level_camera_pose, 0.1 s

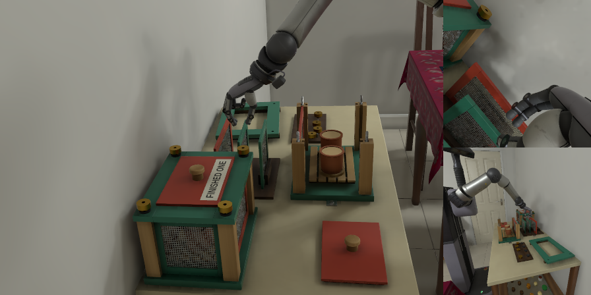R 4 497 1154, -4 100 0, -99 -4 14, 19, tips 12 23 104, 20 55 105, 5 55 105, -8 34 55. Base. Camera 661, -4 44 90, 100 9 0
R501624539496600500401496514019t500500500i500500500m500500500r500500500 B500500500

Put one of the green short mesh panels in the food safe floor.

R501625539496600500401496514020
